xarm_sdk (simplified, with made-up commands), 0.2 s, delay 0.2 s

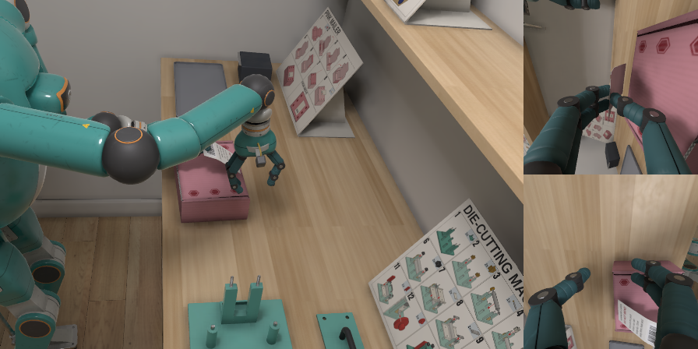R 599 -192 981, 11 1 -99, -99 -3 -11, 58, tips 0 -38 145, 12 37 146, -12 37 147. L 497 -45 973, 97 3 -25, -25 -1 -97, 0, tips 0 6 144, 12 -6 146, -12 -6 146. Base. Camera 353 -1071 1723, 22 75 -62, 97 -18 13
right.set_servo_cartesian([598.6, -191.9, 980.7, -173.7, 0.1, -88.2])
right.set_gripper_position(390)
right.move_thumb(0.0, -38.0, 145.4)
right.move_index(11.5, 36.8, 146.4)
right.move_middle(-11.5, 37.1, 146.6)
left.set_servo_cartesian([497.3, -45.0, 973.3, -104.7, -0.3, -88.2])
left.set_gripper_position(0)
left.move_thumb(0.0, 5.6, 144.2)
left.move_index(11.5, -5.9, 146.2)
left.move_middle(-11.5, -6.0, 146.3)
base.move(0.0, 0.0, 0.0)

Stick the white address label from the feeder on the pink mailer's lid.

right.set_servo_cartesian([612.1, -122.4, 968.6, -173.6, 0.1, -88.2])
right.set_gripper_position(392)
right.move_thumb(0.0, -38.7, 145.4)
right.move_index(11.5, 37.6, 146.4)
right.move_middle(-11.5, 37.5, 146.6)
left.set_servo_cartesian([491.6, -44.7, 949.1, -105.0, -0.3, -88.2])
left.move_thumb(0.0, -11.6, 135.0)
left.move_index(11.5, 10.7, 138.1)
left.move_middle(-11.5, 12.0, 137.3)
base.move(0.2, 0.0, 0.0)
